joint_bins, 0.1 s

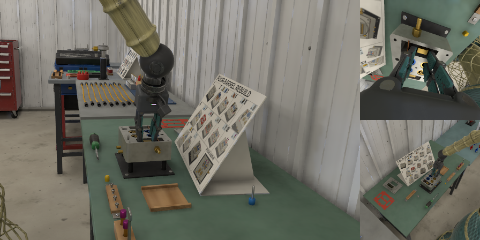R joints 150 28 -1 116 -3 -38 77, 638 -308 119, -1 37 -93, -100 -2 1, 29. Torso joints 588. Base. Camera 447 -1247 413, 29 92 -26, 96 -28 6

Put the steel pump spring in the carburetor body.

132 123 129 129 130 126 131 66 128 128 128 128
